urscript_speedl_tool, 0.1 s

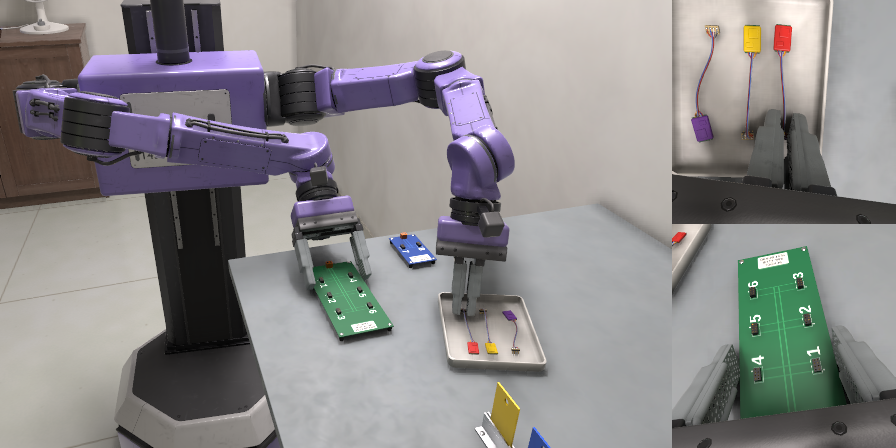R 8 498 753, 24 63 -74, -95 0 -31, 79. L 189 497 677, -6 94 -33, -98 0 18, 9. Camera 519, 1 48 88, 100 -1 0

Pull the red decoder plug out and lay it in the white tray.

speedl(in_tool([0.001, 0.000, -0.004, 0.00, 0.00, 0.00]), a=5) # right
rq_move(0) # right
speedl(in_tool([0.000, 0.000, 0.000, 0.01, 0.02, 0.00]), a=5) # left
rq_move(204) # left
